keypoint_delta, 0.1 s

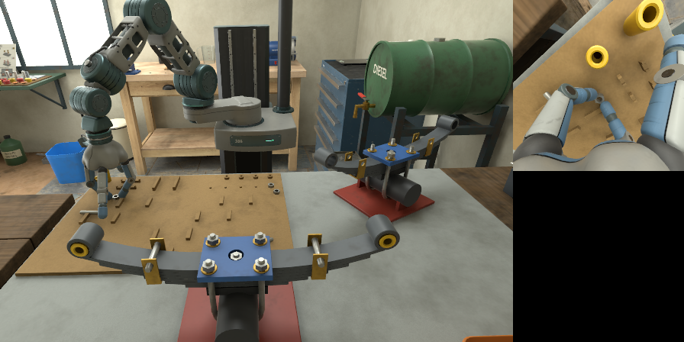R -406 460 754, 0 100 0, 98 0 18, 15, tips 0 -16 157, 124 0 138, 0 18 157, -124 0 138. Base. Camera 487, -1 46 89, 100 2 0

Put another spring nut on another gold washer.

R500505501516501503487500498t500505499i500500500m500494498r501500501 B500500500
